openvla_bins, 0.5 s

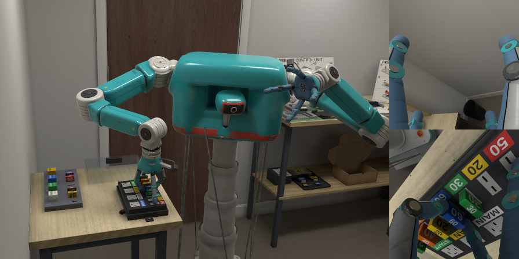R -152 195 1410, -10 90 43, -95 5 -32, 24, tips 0 -18 122, 85 0 118, 0 19 123, -86 0 117. L 266 -97 1188, -68 31 -67, -73 -21 65, 126, tips 0 73 123, 73 0 123, 0 -73 123, -73 0 123. Base. Camera 705, 5 -94 -33

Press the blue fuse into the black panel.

109 99 115 130 128 129 66 128 124 129 127 128 129 128 132 128 130 128 129 128 128 128 128 128 128 255 128 128 128 128 128 128 128 128 128 128 128 128 128 128 128
